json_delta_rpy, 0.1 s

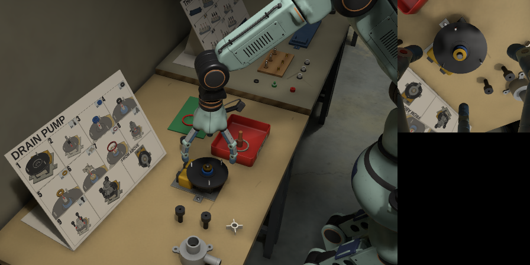R 395 340 151, 0 0 -100, -52 85 0, 123, tips 0 -68 147, 61 35 147, -61 35 147. Base. Camera -74 1094 976, 42 -63 -65, -83 -56 1

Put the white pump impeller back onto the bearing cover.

{"arm": {"position": {"x": -15.4, "y": 9.1, "z": 1.9}, "rotation": {"roll": 0.1, "pitch": 0.0, "yaw": 0.4}, "grip": 0.76, "thumb": {"thumb_x": 0.0, "thumb_y": 1.5, "thumb_z": 0.3}, "index": {"index_x": -2.6, "index_y": -1.5, "index_z": 0.5}, "middle": {"middle_x": 2.6, "middle_y": -1.5, "middle_z": 0.4}}}
